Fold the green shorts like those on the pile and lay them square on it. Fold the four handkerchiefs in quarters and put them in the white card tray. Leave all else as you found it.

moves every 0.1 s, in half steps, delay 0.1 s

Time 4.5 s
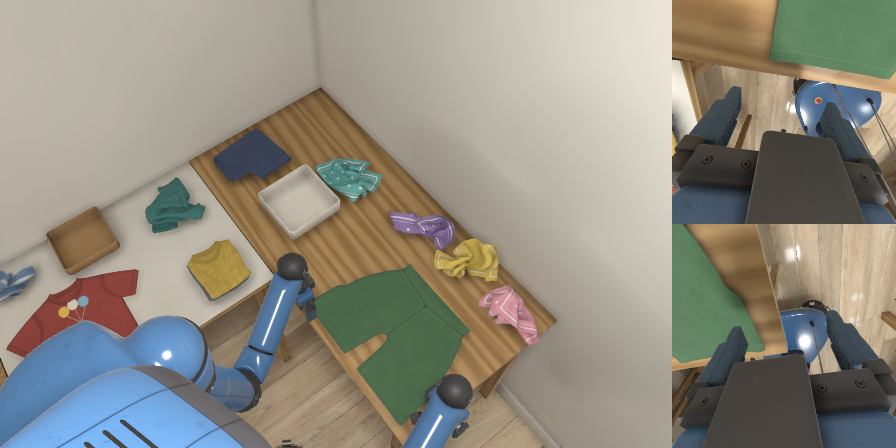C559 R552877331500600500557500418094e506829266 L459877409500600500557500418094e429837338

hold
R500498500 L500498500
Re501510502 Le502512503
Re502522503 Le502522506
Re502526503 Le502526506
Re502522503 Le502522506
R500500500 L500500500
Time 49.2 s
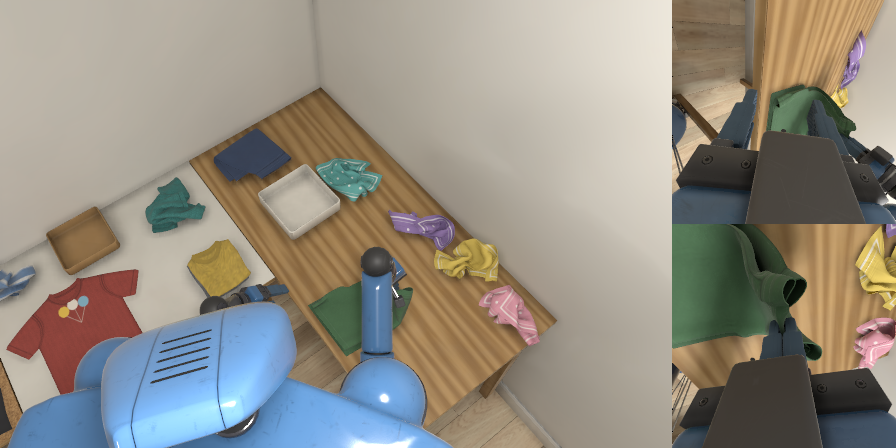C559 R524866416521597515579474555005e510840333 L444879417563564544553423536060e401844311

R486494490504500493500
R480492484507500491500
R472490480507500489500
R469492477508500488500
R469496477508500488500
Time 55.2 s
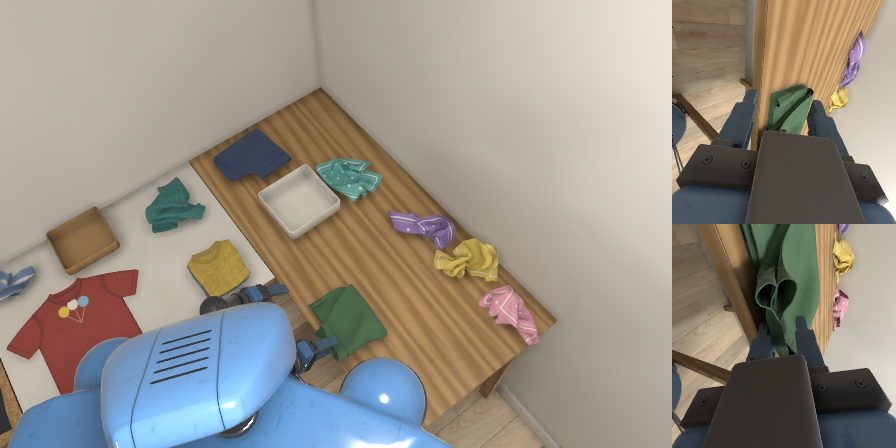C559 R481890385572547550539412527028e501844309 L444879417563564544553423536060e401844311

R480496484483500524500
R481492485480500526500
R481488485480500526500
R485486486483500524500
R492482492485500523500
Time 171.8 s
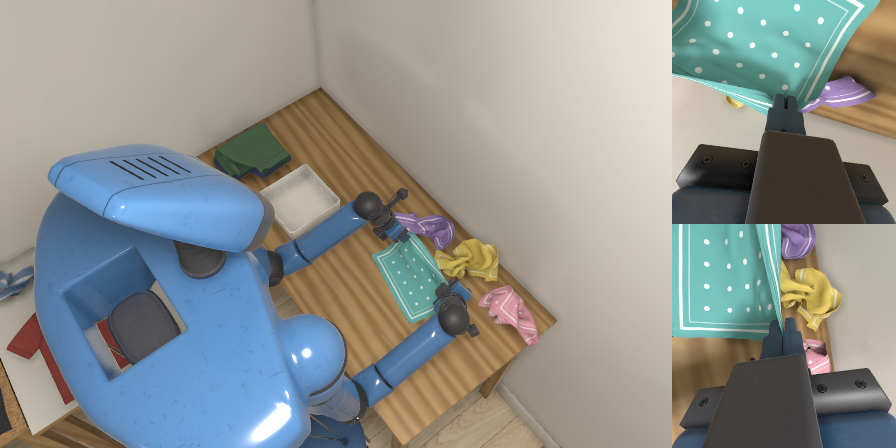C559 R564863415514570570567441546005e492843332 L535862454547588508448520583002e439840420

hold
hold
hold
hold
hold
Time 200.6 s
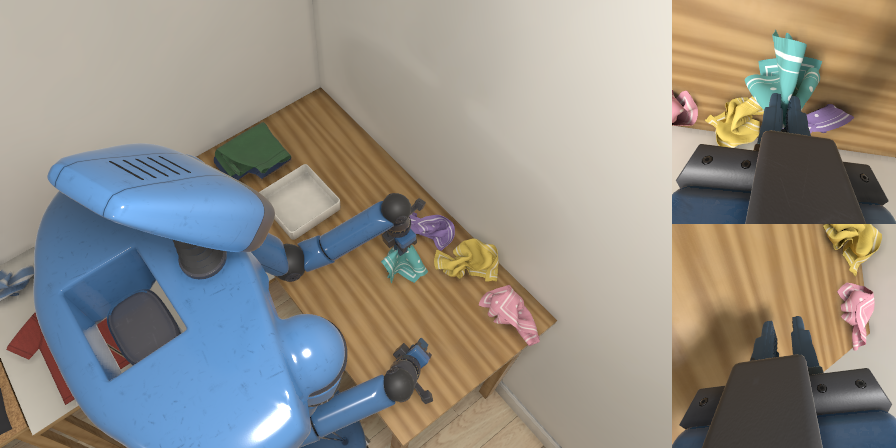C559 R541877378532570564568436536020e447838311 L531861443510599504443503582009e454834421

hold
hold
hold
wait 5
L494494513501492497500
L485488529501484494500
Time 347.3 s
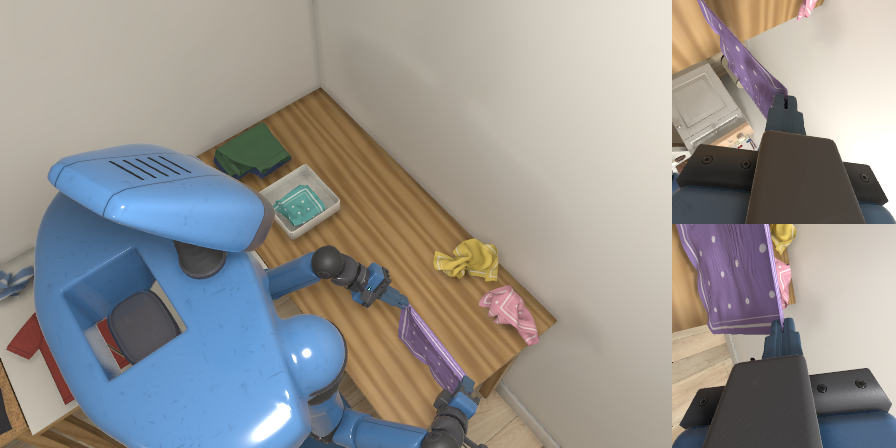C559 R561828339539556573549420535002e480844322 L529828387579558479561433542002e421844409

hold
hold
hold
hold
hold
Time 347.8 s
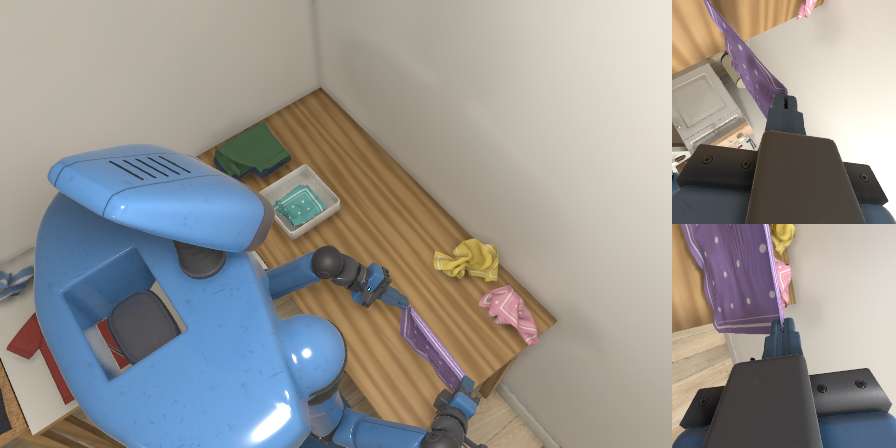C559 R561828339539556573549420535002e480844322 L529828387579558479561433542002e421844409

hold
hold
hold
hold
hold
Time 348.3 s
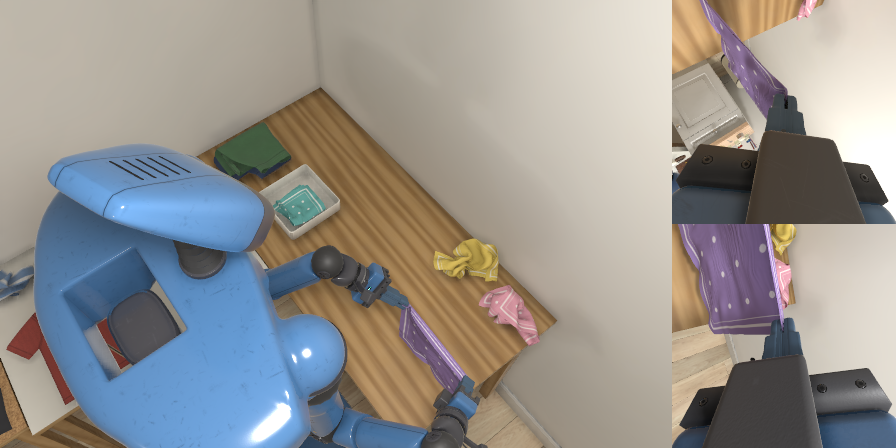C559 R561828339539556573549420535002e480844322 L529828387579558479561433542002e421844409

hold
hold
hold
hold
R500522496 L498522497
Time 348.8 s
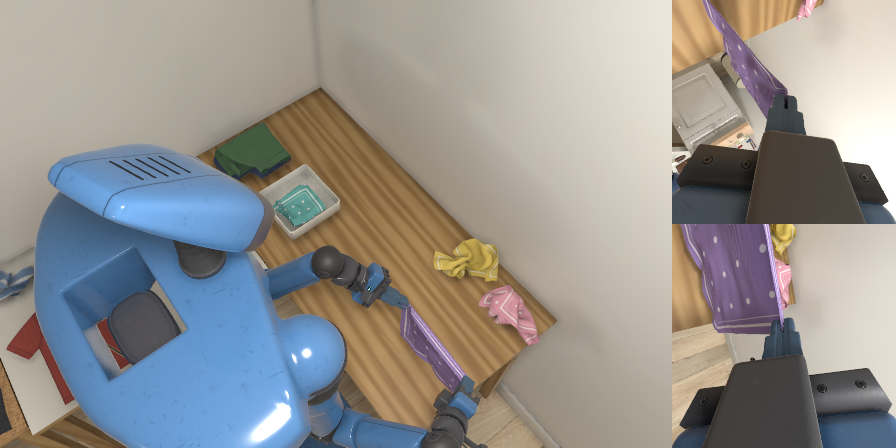C559 R561828339539556573549420535002e480844322 L529828387579558479561433542002e421844409

R496542493 L496542490
R498542497499502503500 L494542494
R502532499 L496530500
R507524503498500501500 L502524503
R511518507498500501500 L510518508501500502500
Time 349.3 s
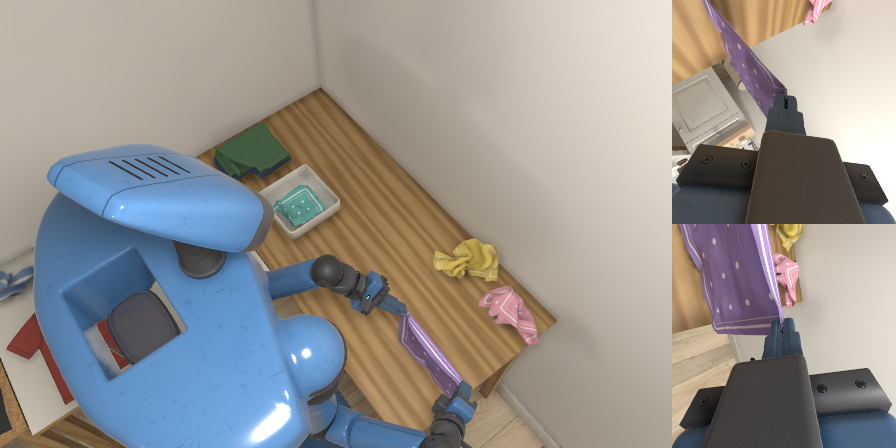C559 R561837338539556573550421534002e476844324 L528836386579558479561433542002e415845409

R533516522496500505500 L529516524499500503500
R556518536494500509500 L551518539498498504500
R565520542493500512500 L561520544499498506500
R566522544491502513500 L562522546499500506500
R563528543490502511500 L559528545
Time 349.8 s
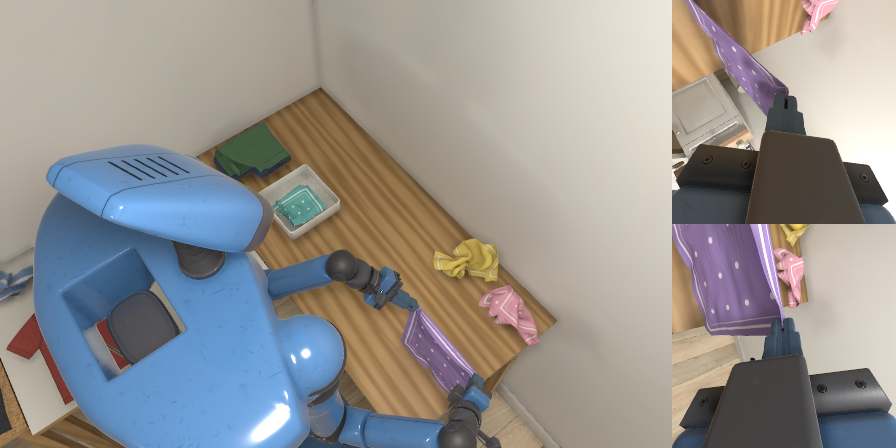C559 R571842346535562571555425538002e483844322 L538841392577560479562435543002e422844409

R558534539492502510500 L556534543499498503500
R551538536494502509500 L549540540498498504500
R548542534494500506500 L545542538498500504500
R545544530494500506500 L543544534498500504500
R540544526495502508500 L538542530
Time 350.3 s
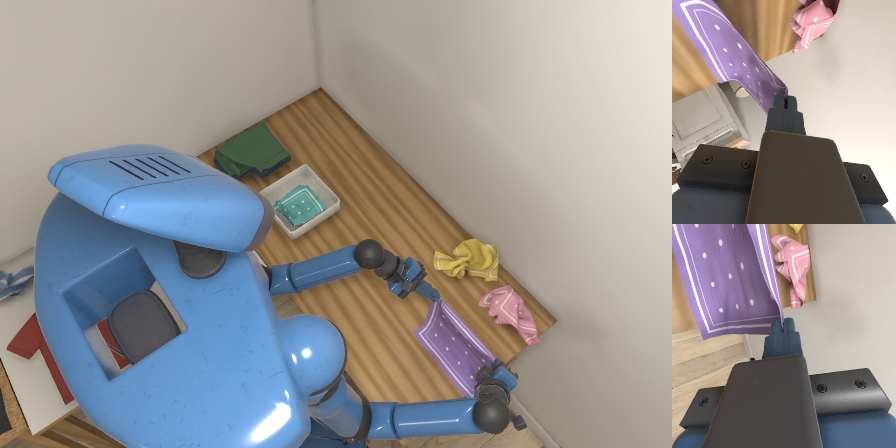C559 R587852357529569566561434543002e496843322 L553852403575562477565438545002e434842411

R534540521494502506500 L533540526499498503500
R528534518495500503500 L528534525499498506500
R520528513 L519528519
R514522510 L514522515
R508512505 L506512510
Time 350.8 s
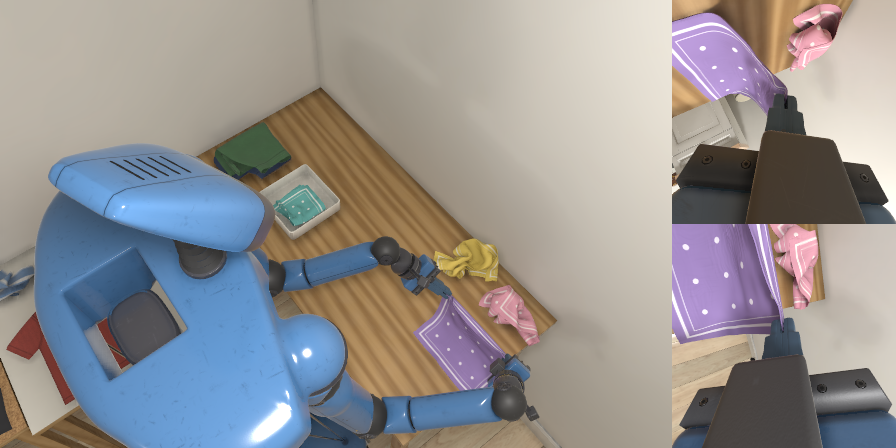C559 R595863363525573564564438545002e503841324 L562862409573564476567441546002e441840413

hold
hold
L499498503
hold
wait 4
R496506498 L498504504
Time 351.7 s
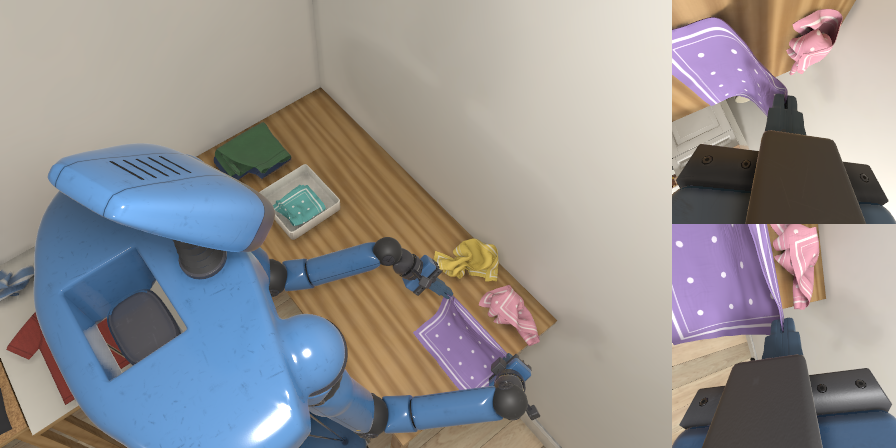C559 R596864363526573563564438545002e504841324 L563864409573564476567441546002e441840413

R493512497 L497512502
R492520498 L495522503
R489526498 L494526502
R488528496500500500500 L491528501
R487528494 L489528498
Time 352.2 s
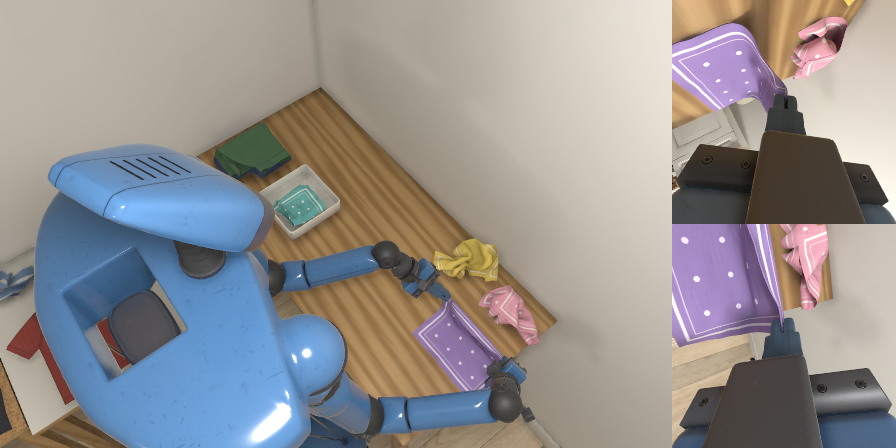C559 R594870363526573564564438545002e501842324 L562869409573564476566441546002e440841413

R486528492 L487528494502500499500
R486526490502500499500 L485526491
R486526490 L485526491501498497500
R486526490501500497500 L485526491
R484524489501500497500 L484524489502500499500
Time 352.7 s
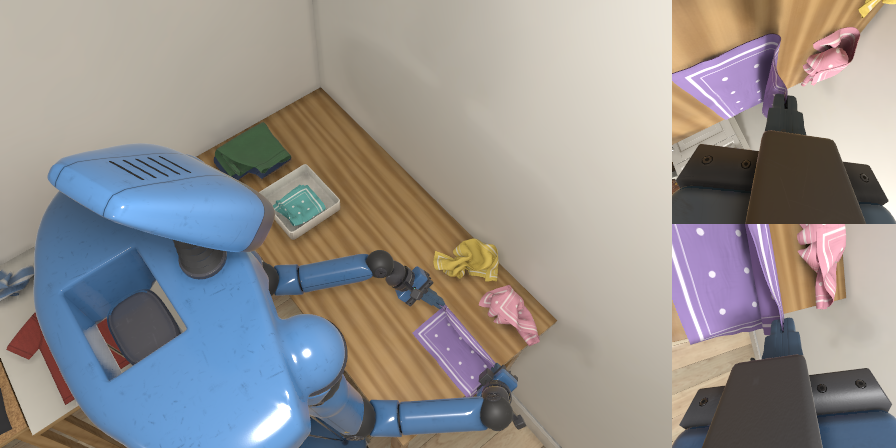C559 R590877361526572564564437545002e496843323 L558877407574563477565440546002e435842412

R481522486501500497500 L481522488
R480518484502500496500 L481520488
R480518487 L480520487502500499500
R481520486501500497500 L480520487
R480520484502500496500 L480518487
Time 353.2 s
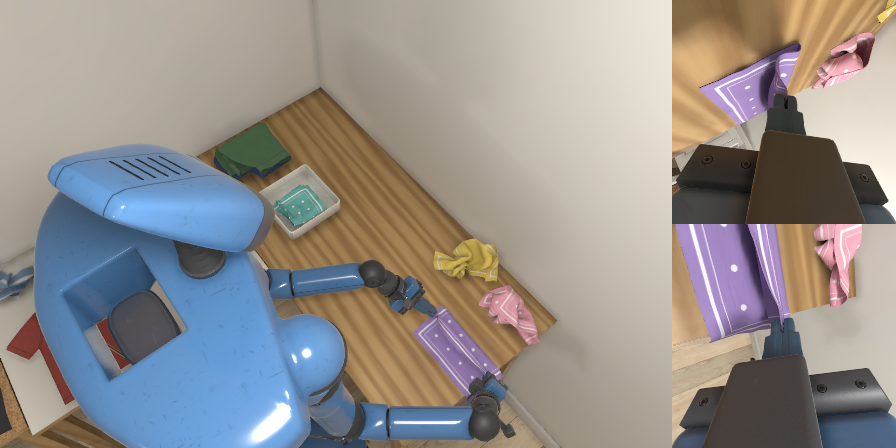C559 R585883357528570566562435544002e490844323 L553883404575562477565439545002e430843411

R479518485502500496500 L479518485
R479518485502502496500 L479516485501500497500
R479516485502500496500 L477516486
R479514485502500496500 L477514486502500499500
R484510486 L481512488
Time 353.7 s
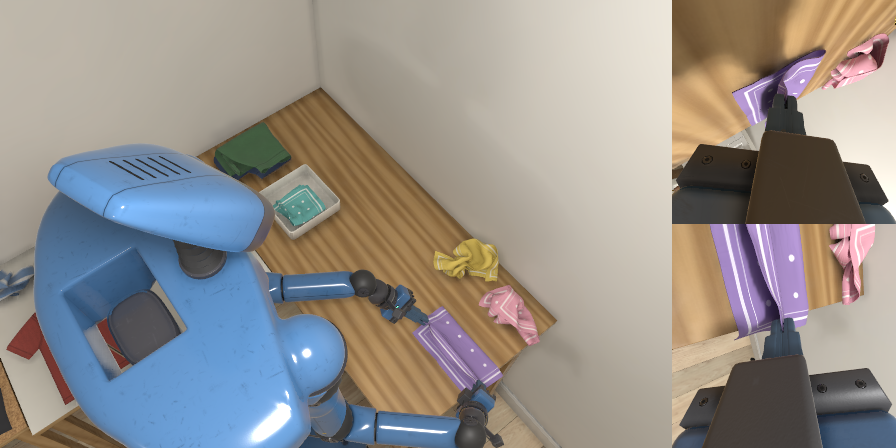C559 R579889353530567568559431542002e483844323 L547888399576561478564437545002e424844410

R489508490 L487510491
R494504494 L495504496
hold
L498500501
hold
hold
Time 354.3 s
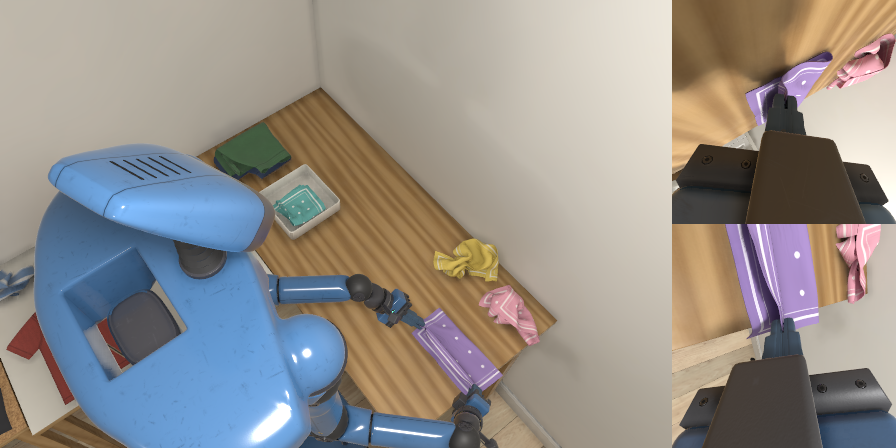C559 R577890351531567568559431541002e480845323 L545890398576561478564437544002e421844410

R505498504 L507498503
R507496507 L512496504
L509496504
hold
hold
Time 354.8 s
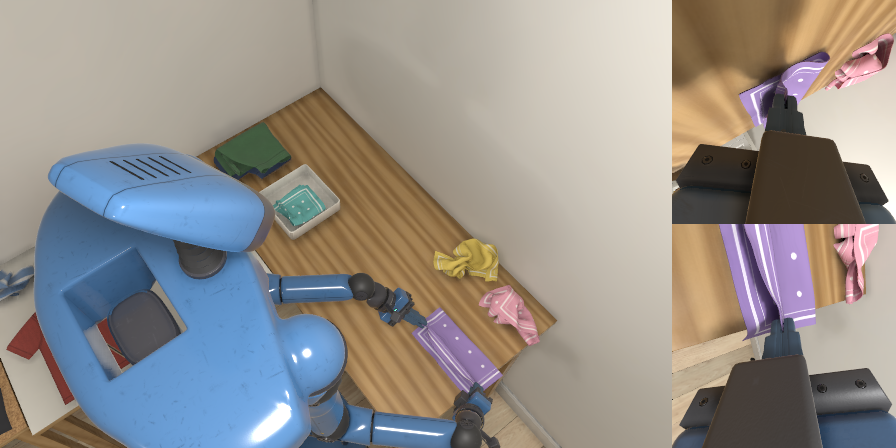C559 R578890352531567568559431541002e481844323 L546889398576562478564437544002e422844410

hold
hold
R500500500500500500538 L500500500502500499538
hold
hold
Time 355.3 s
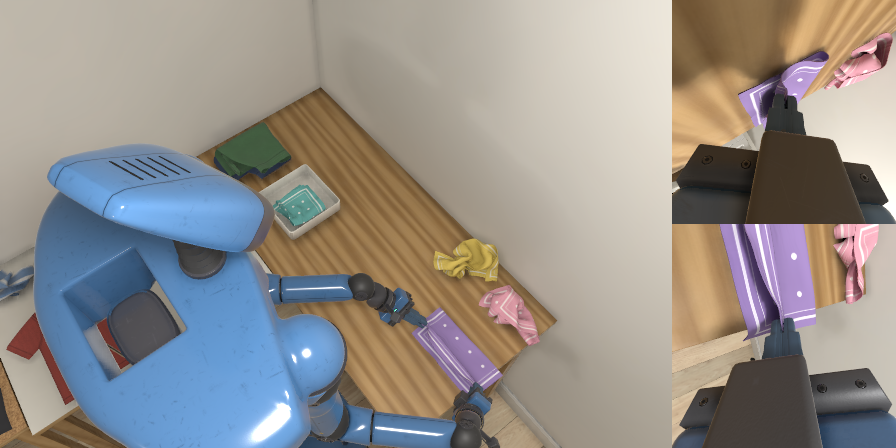C559 R578890352531567568559431541002e481844323 L546889398576561478564436544002e422844410

hold
hold
hold
hold
hold
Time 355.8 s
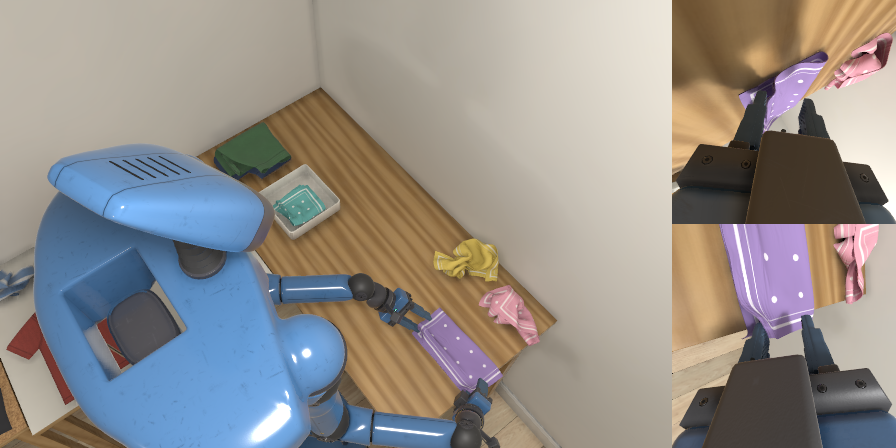C559 R578890352531567568559431541040e481844323 L546889398576561478564437544040e422844410

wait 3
R496500498 L498500497
R491498494 L491500494
R477496479 L471496485
R466492465 L454492480
R464484459 L447486484
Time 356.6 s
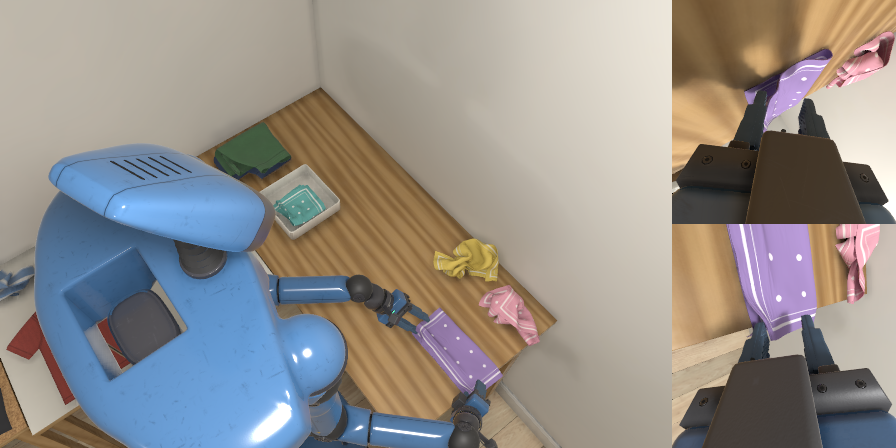C559 R576889350531567568559431541040e478845323 L544889397576561478564437544040e419844410

R474478459 L451480491
R487488475 L472486497
R497498492
hold
hold
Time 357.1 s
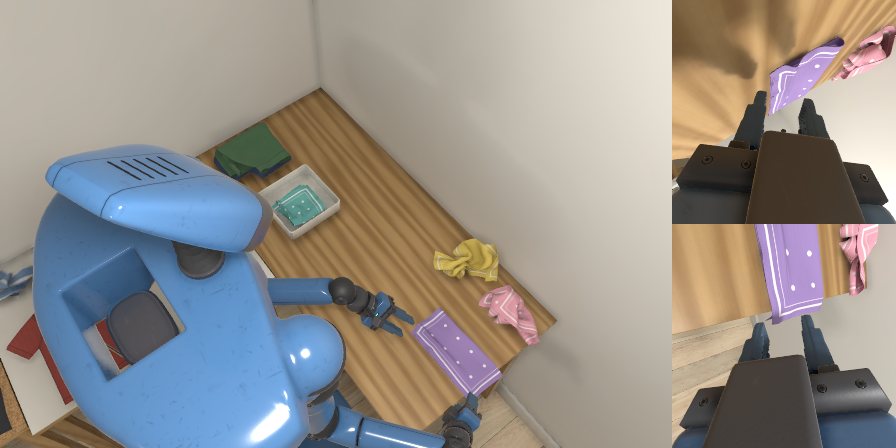C559 R570886342531567568559431541040e475844324 L534886394576561479564436544040e410844410

hold
L497498499
hold
R498498501
hold
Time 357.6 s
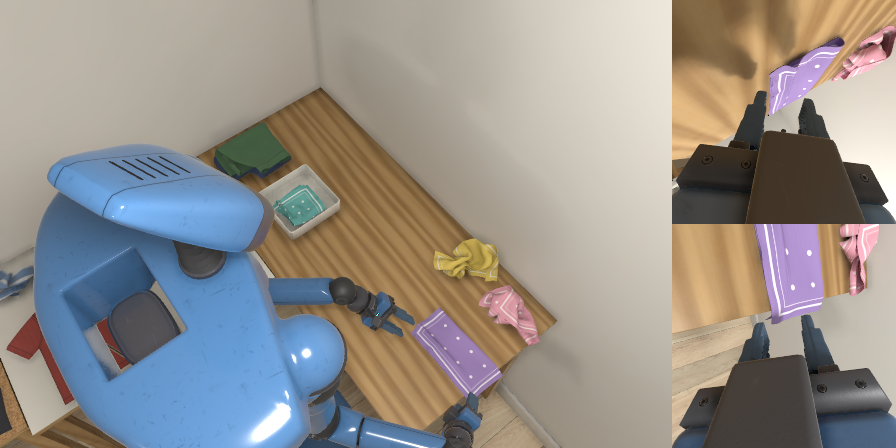C559 R570886342531567568559431541040e475844324 L534886394576561478564437544040e410844410

hold
hold
R502500499499504506520 L494498506499498503500
R505502497499508513500 L491496513500498504500
R507502496500514522500 L487492520503498508500
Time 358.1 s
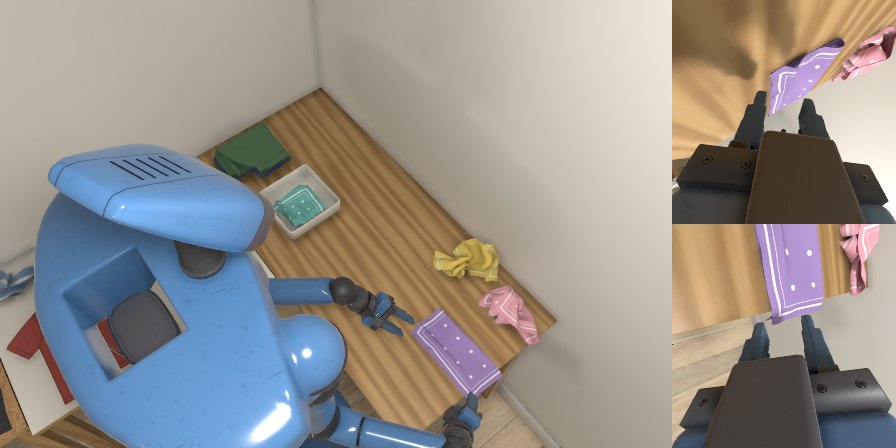C559 R570886342531568567561432541040e475844324 L534885395576562479564437544040e409844410

R508502495497518528500 L483490525503496512500
R510502496496518531500 L482490528503496512500
R510502496498520530500 L482490528503496512500
R508504495498520530500 L479490527503496512500
R508502495496518531500 L481488526505496511500
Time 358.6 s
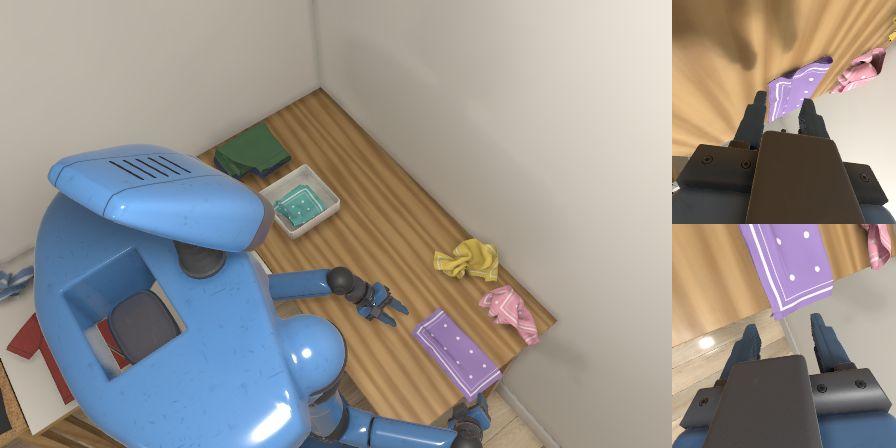C559 R572887341523576561582451530060e481844322 L529883402570570483569443545040e408844410

R510502496497518533500 L482488528505496511500
R510502496499520532500 L481488526503496512500
R508502495498520530500 L481490526503496512500
R508500497496518531500 L482490528503496512500
R508502497496518531500 L482488528503496512500
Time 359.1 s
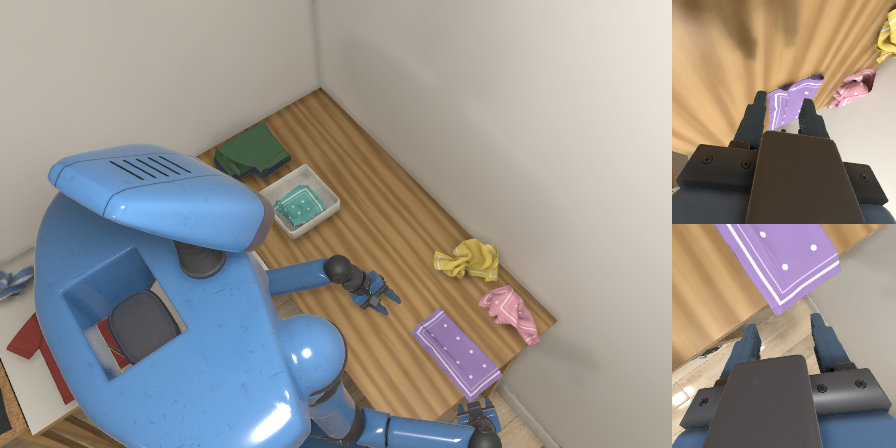C559 R575888339508583556598482512060e493843321 L523880410561578488573450546040e409844409

R510502496498518530500 L481488529503496512500
R508504502498518530500 L478492536503496512500
R507506507496520531500 L477494546505496511500
R508508512496520531500 L475496554505496511500
R507508515498518530500 L475498558503496512500
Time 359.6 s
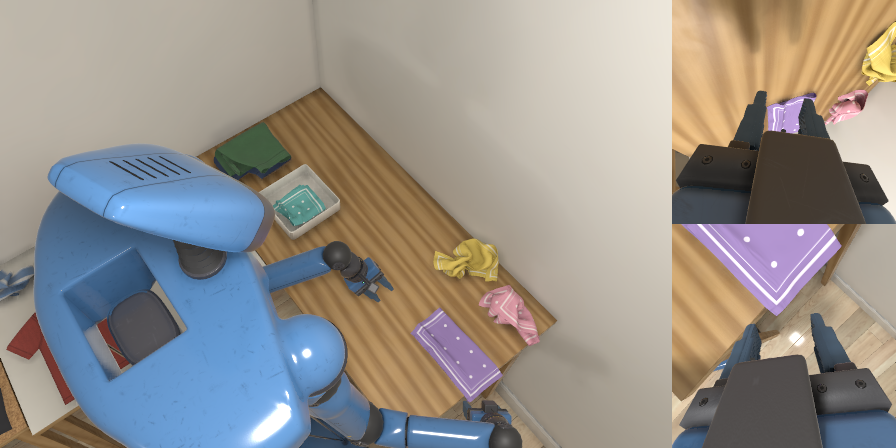C559 R577889340494585553599509496060e501841320 L518877419553585492577456547040e410844409

R507508515498518530500 L475498558503496512500
R507510515496518531500 L475496558503496512500
R507510515496518531500 L474496557503496512500
R508508516498520530500 L474498557505496511500
R508508516498520530500 L475498558505496511500
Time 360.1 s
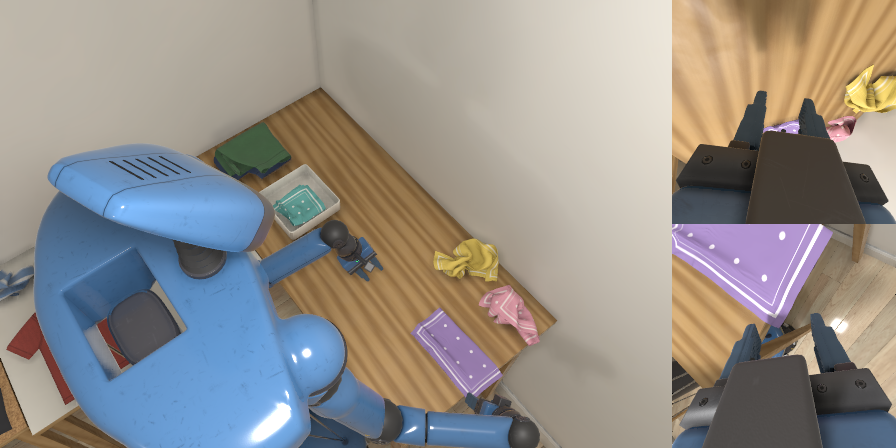C559 R579892344478582553590538478060e512838320 L511877435543590496580464549040e413845409

R507508515498518530500 L475498558504496514500
R507508515498518530500 L474496557504496514500
R508508516495520529500 L475496558505496511500
R508506516495520529500 L475498558503496512500
R508506516498518530500 L474496557503494512500
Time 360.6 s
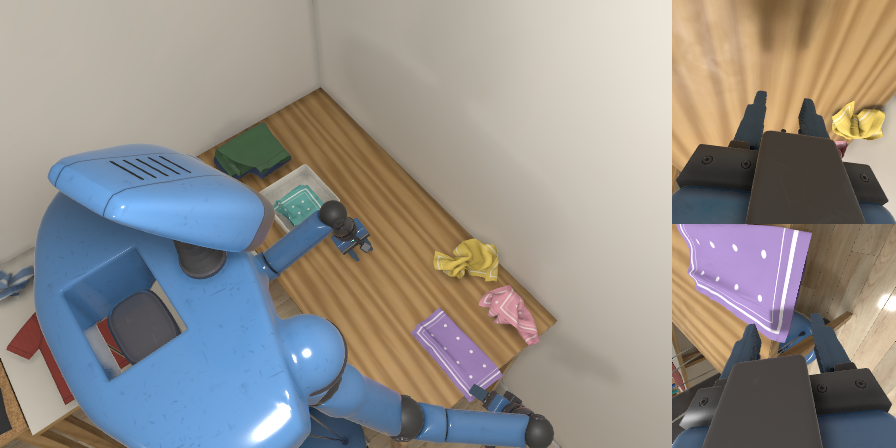C559 R581894349465575556569561461060e524832320 L504876452532595501581471551040e419844412

R511506517498518530500 L474496557503494512500
R510506515497518528500 L476496556505496511500
R508506512498516523500 L478498544504498510500
R505504508499512517500 L485496533503498508500
R502502503 L494498516
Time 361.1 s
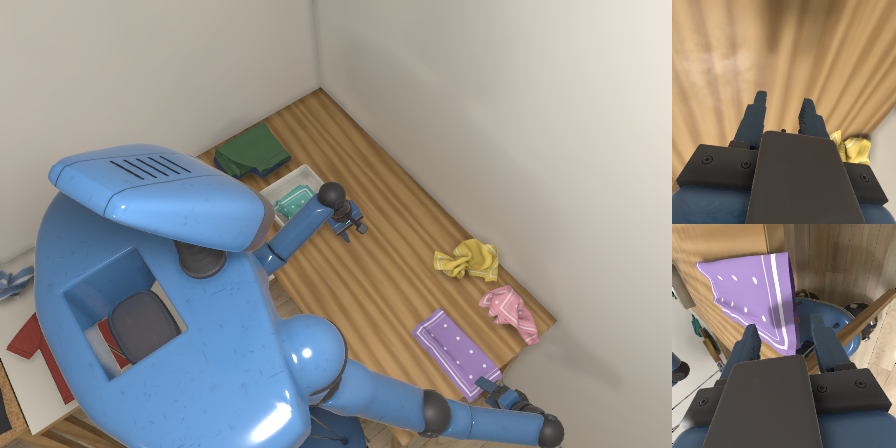C559 R584896353456566561543575450060e538822320 L497875467522597505582479553040e424844417

R500500500499502503500 L498498504
hold
hold
R497508507
R492514514503500501500
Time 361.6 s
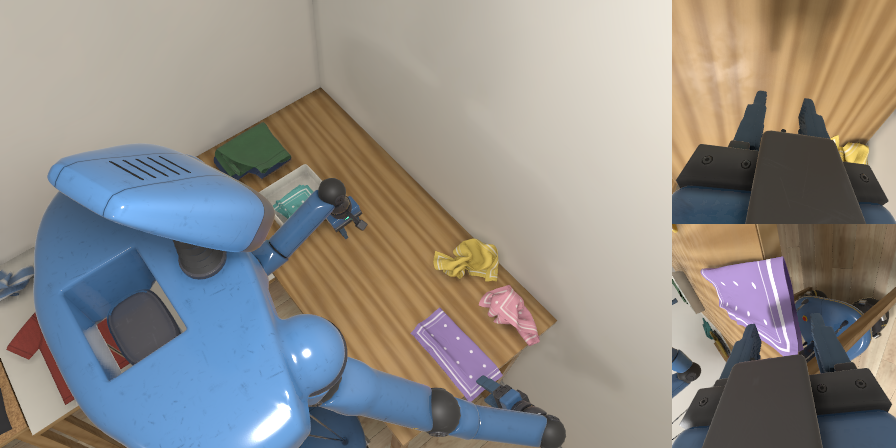C559 R584897353455564562538577448060e541819320 L496875469520598506582480553040e425843418

R488512519
R485510521 L500500500
R484506520
R487498517
R494488509
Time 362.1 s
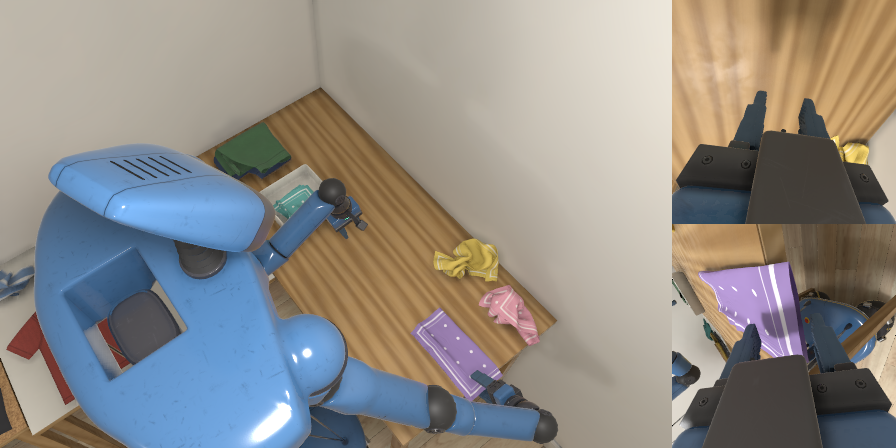C559 R581900358454563563537578449060e539821322 L496875469520598506582480553040e425843418

R497480502
R502476499 L500500500
R502476496
R501476494
R502478496
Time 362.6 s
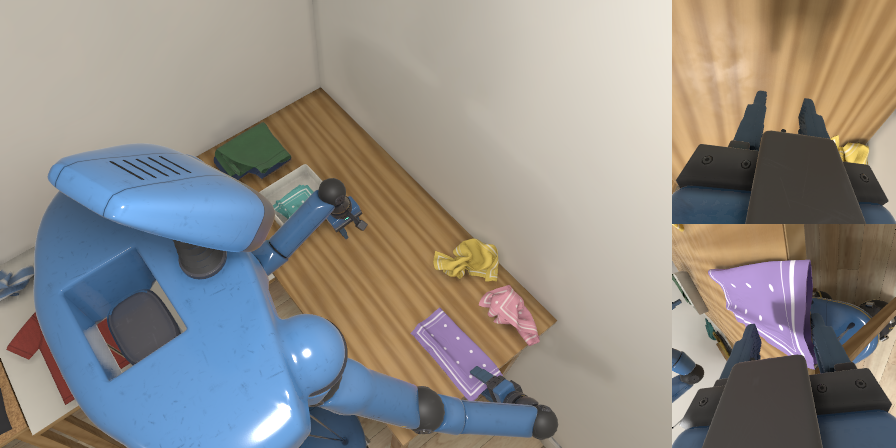C559 R580895359455563563538577449060e533826323 L496875469520598506582480553040e425843418

R502480499
R498486501
R497492499
hold
hold
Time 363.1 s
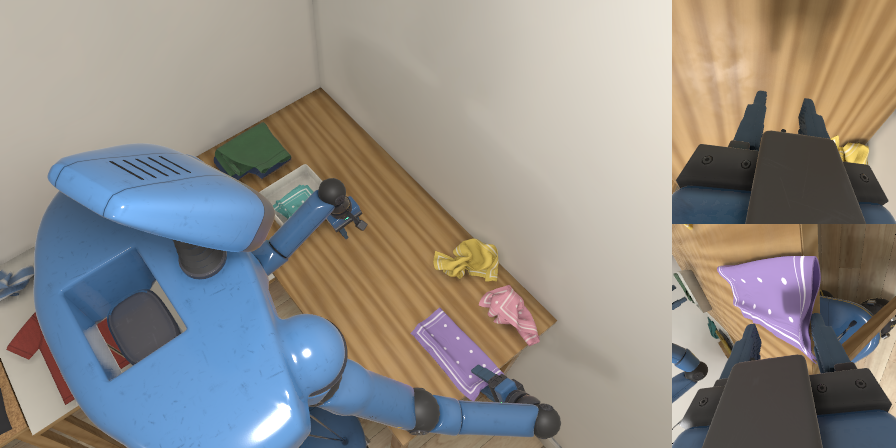C559 R580890359455563563538577449060e531827323 L496875469520598506582480553040e425843418

hold
hold
hold
R503500501
hold
hold
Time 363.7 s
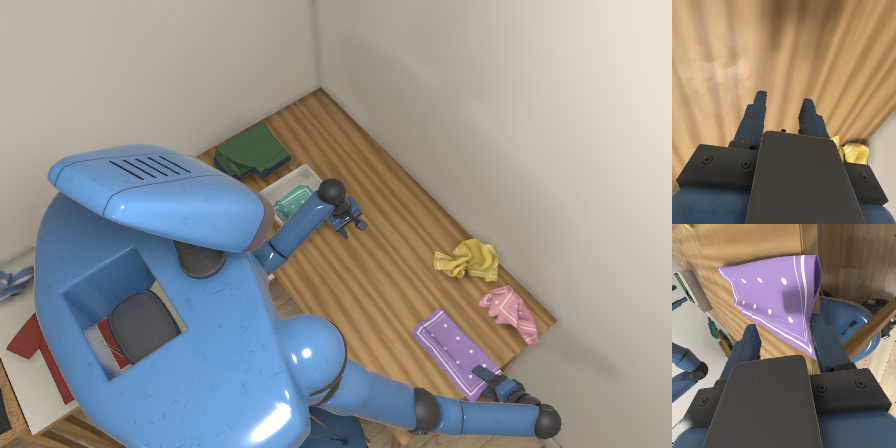C559 R581890359455563563538578449060e532827323 L496875469520598506582480553040e425843418

hold
R500500500500500500468
hold
hold
hold
hold
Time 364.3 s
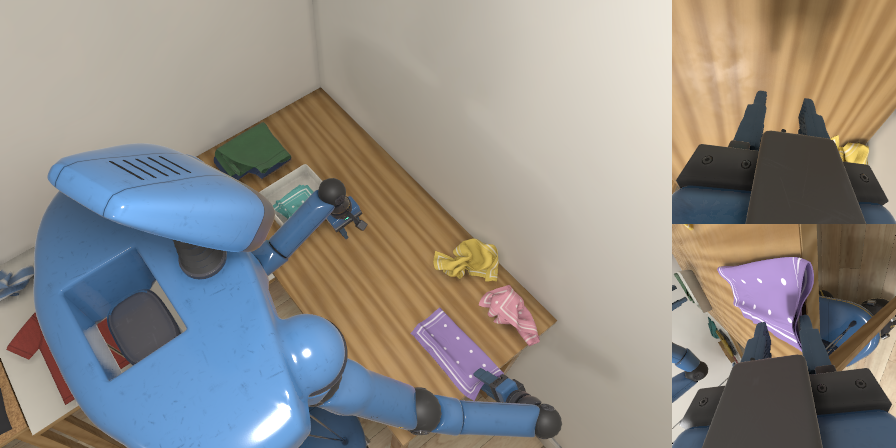C559 R581890359455563563538578449029e532827323 L496875469520598506582480553040e425843418

hold
R499502498
R501508494
R506512491
R508514490
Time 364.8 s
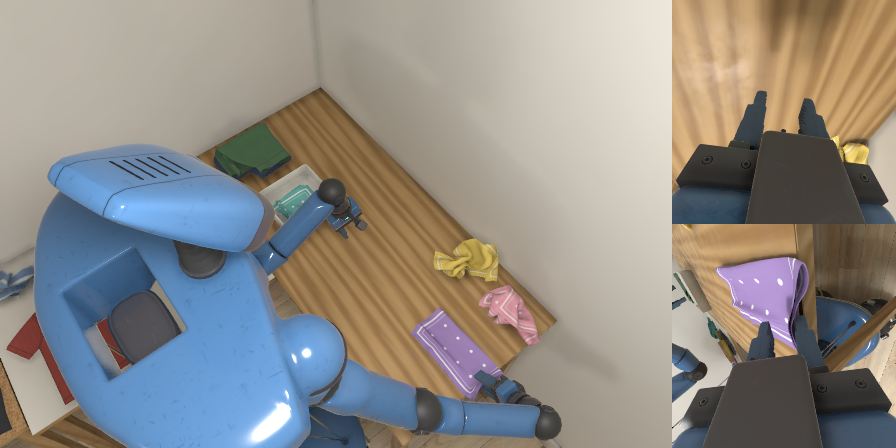C559 R581892358455563563537578449028e533826322 L496875469520598506582480553040e425843418

R507510493
R502504496
hold
hold
hold
R500500500500500500472
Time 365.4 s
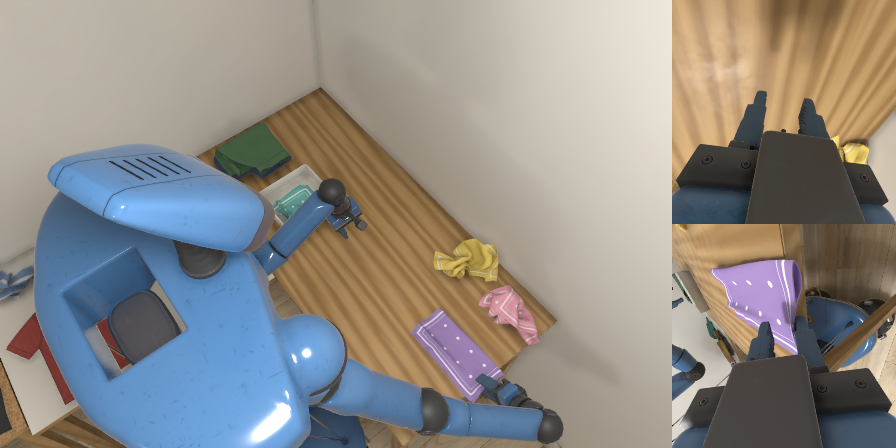C559 R582893357455563563538578449028e536824322 L496875469520598506582480553040e425843418

hold
hold
hold
hold
hold
hold
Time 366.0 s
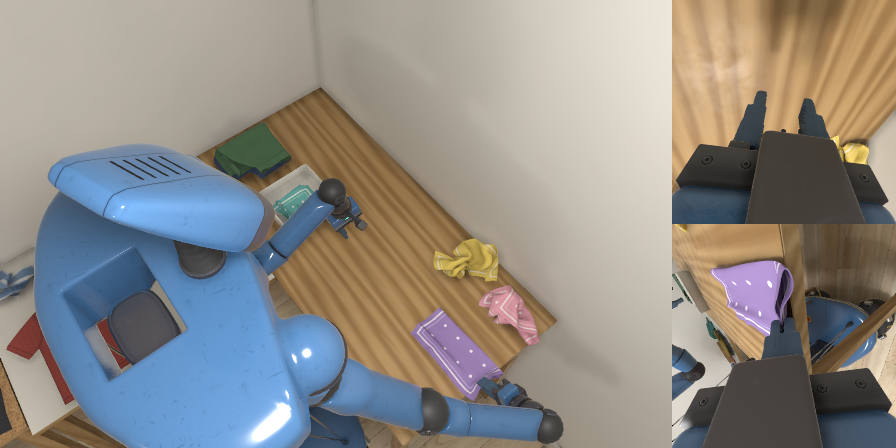C559 R582893357455563563538578449003e536824322 L496875469520598506582480553040e425843418

hold
R500502500
R501506497
R501508497
hold
R500500500
hold
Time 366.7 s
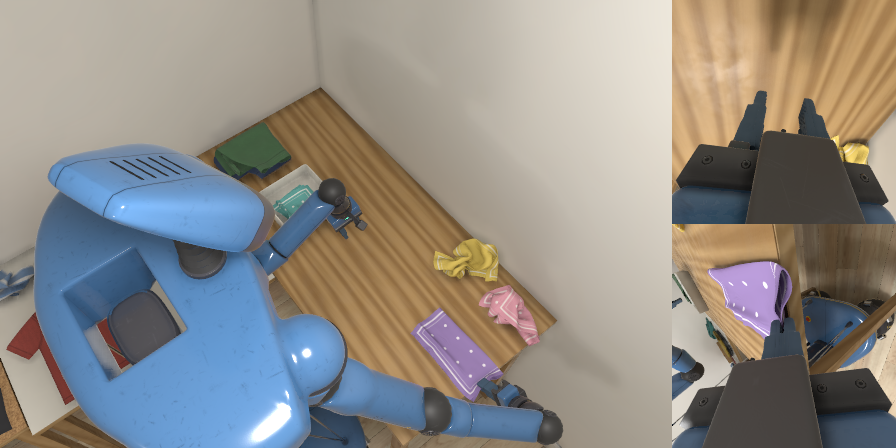C559 R582895356454563563537578449003e537823321 L496875469520598506582480553040e425843418

hold
hold
R498494504497498499500
R495486508492498495500
R492478510490500492500
R489472512489500490500
